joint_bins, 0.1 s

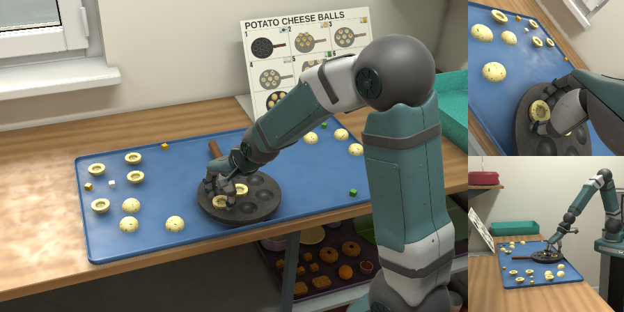R joints 21 12 128 3 0, 511 -159 44, 0 0 -100, 93 -36 0, 41, tips 15 20 124, 24 75 126, 7 76 125. Torso joints 489. Base. Camera -2 562 775, 46 -68 -57, -83 -56 1

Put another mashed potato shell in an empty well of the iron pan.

128 128 128 128 128 122 128 127 128 128 128 128 128 128 128 128 128 128 128
